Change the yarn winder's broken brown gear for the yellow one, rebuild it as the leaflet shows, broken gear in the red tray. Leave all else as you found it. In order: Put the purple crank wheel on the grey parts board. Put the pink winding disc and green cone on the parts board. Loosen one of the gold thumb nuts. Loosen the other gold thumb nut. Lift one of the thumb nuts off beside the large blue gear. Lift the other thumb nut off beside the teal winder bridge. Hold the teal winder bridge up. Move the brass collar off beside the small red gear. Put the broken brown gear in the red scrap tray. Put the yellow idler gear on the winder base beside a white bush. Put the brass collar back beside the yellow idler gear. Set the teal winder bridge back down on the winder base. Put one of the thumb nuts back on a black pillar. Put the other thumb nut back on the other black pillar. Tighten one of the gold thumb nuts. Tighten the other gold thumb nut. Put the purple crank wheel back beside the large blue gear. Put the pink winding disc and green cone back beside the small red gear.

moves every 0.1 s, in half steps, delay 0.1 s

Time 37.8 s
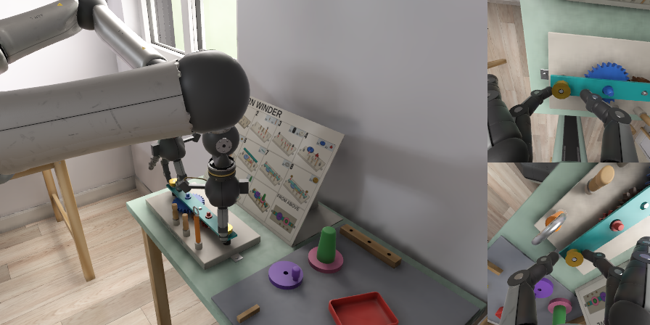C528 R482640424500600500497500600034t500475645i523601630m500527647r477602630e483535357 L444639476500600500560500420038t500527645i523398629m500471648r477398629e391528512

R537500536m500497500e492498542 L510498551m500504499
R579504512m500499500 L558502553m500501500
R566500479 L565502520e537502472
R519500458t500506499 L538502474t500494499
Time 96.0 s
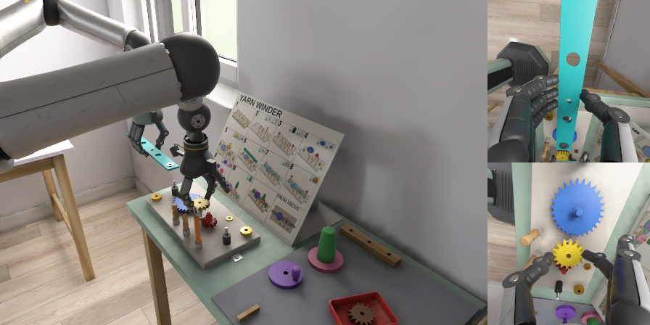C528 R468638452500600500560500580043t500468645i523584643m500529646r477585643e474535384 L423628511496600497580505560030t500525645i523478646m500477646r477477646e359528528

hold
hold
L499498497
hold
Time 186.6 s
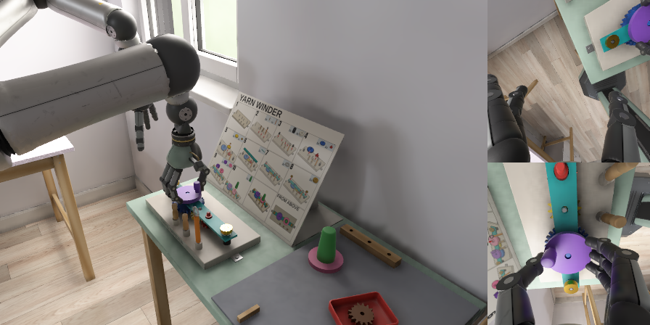C528 R458639465498600499420498440064t500457645i523533647m500540647r477534647e466538398 L422613503500600500509500400126t500576645i523397629m500426647r477398629e356516525

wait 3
R499502497t500529494i500485497m500481497r500485497
R499504497t500531493i500483496m500480496r500483496
R499508497
R499510497
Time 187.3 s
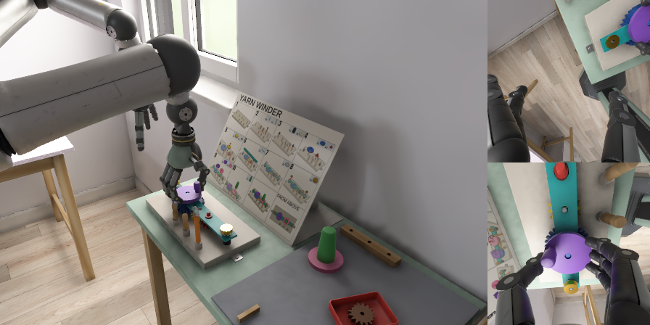C528 R458639465498600499420498440064t500457645i523533646m500539647r477534646e466538398 L422613503500600500509500400126t500576645i523397629m500426647r477398629e356516525

R499512497
R499516497
R499518497
R499520497t500532493m500482498
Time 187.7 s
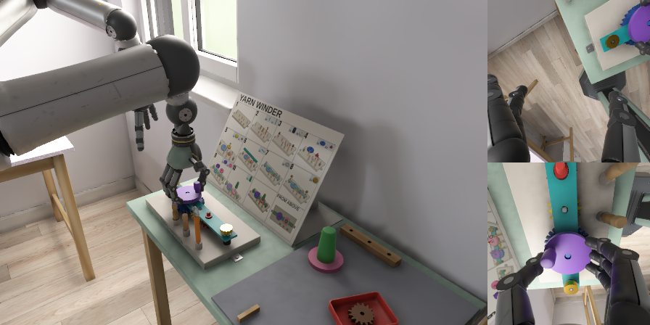C528 R458640465499600499420498440064t500457645i523532646m500539646r477534646e466538398 L422613503500600500509500400126t500576645i523397629m500426647r477398629e356516525

hold
hold
R499518497
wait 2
R499514497
R499510497
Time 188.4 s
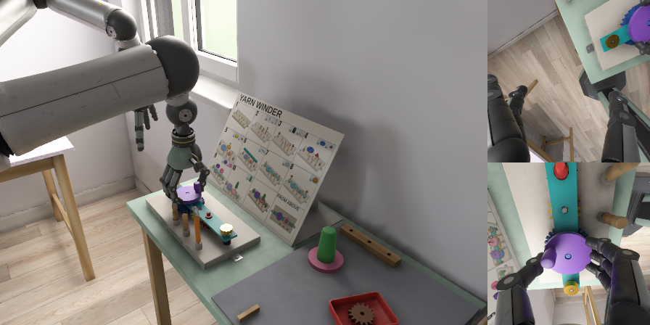C528 R458640465499600499420498440064t500457645i523533646m500540646r477534646e466539398 L422613503500600500509500400126t500576645i523397629m500426647r477398629e356516525

R499506497
R499504497
R499500497
R499496497
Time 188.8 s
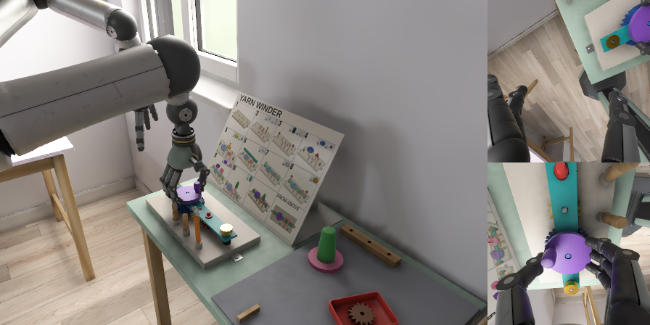C528 R458640465498600499420498440064t500457645i523533646m500540646r477534646e466538398 L422613503500600500509500400126t500576645i523397629m500426647r477398629e356516525

R499492497
R499490497
R499488497
R499488497
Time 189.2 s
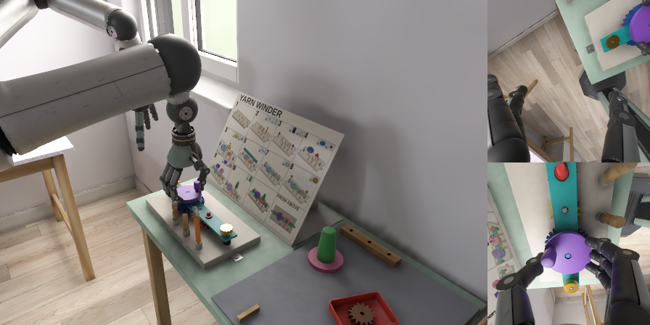C528 R458639465498600498420498440064t500457645i523533646m500540647r477534646e466538398 L422613503500600500509500400126t500576645i523397629m500426647r477398629e356516525

R498496499
R498502499
R499506497
R499506497
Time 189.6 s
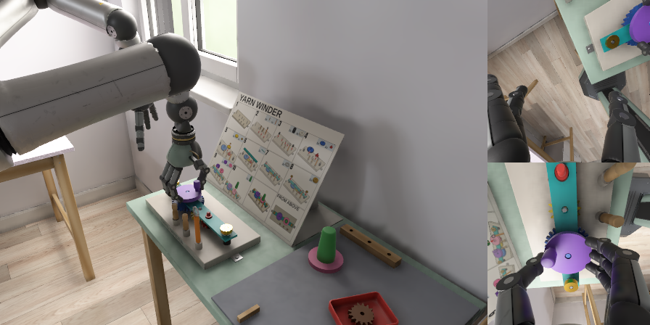C528 R458638465498600498420498440064t500457645i523533646m500540647r477534646e466538398 L422613503500600500509500400126t500576645i523397629m500426647r477398629e356516525

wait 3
Rt500516498i500491499m500490499r500492499
R499496497t500501500i500499500m500500501r500499500
Rt500499500i500501500m500501500r500501500
R499494497
R499492497t500499500i500501500m500501500r500501500
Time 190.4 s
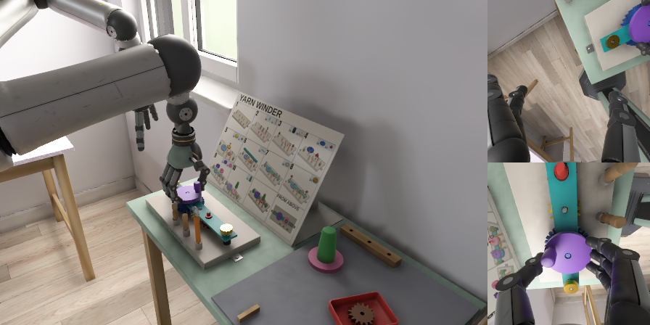C528 R458639465498600498420498440068t500455645i523534647m500541647r477535647e466538398 L422613503500600500509500400126t500576645i523397629m500426647r477398629e356516525

R499490497i500501500m500501500
R499486497t500496500i500505500m500505500r500505500
R499482497t500493500i500512500m500508500r500512500
R499470497t500490500i500515500m500510500r500514500
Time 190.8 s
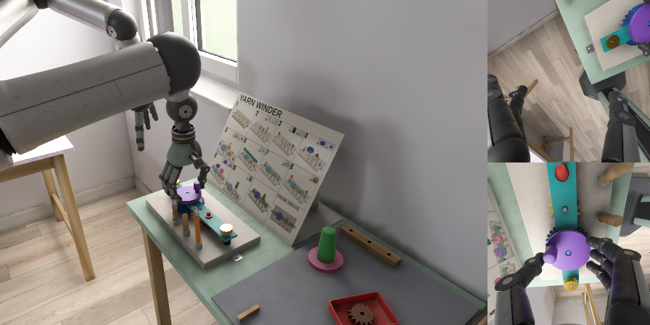C528 R458637465498600499420498440071t500454645i523536647m500543647r477537647e466537398 L422613503500600500509500400126t500576645i523397629m500426647r477398629e356516525

R500456494t500490500i500514500m500510500r500513500
R510442487500504500500t500494500m500506500e498458488
R521438478500512500500t500498500e500446478
R537458465500522500500r500502500e510464470
